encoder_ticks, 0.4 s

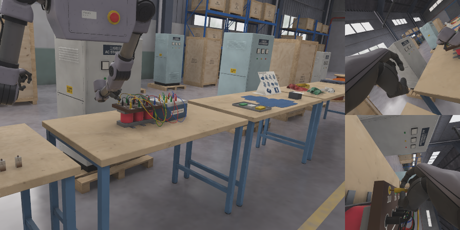R joints 28 -1 33 -86 -53 61, 601 -388 160, -6 -76 -65, 92 -30 27, 1, tips 14 34 109, 22 55 110, 5 45 62, -12 44 55, -28 40 51. L joints -3 13 113 63 -51 -45, 510 172 283, 42 -43 -80, -62 51 -60, 10, tips 15 -29 108, 22 -64 109, 5 -44 74, -11 -40 66, -27 -37 60. Torso joints 710. Base. Camera -1069 351 552, 79 -55 -26, -56 -83 7
2362,2036,2426,1073,1442,2748,1,14,34,109,22,55,110,5,45,62,-12,44,55,-28,40,51,2014,2198,3329,2761,1473,1539,10,15,-29,108,22,-64,109,5,-44,74,-11,-40,66,-27,-37,60,710,0,0,2048

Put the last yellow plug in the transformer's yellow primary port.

2355,2031,2446,1092,1445,2737,0,17,45,104,21,46,104,5,45,63,-12,44,55,-28,40,51,2014,2199,3330,2761,1473,1539,10,15,-29,108,22,-63,110,5,-44,74,-11,-40,67,-28,-37,60,710,0,0,2048
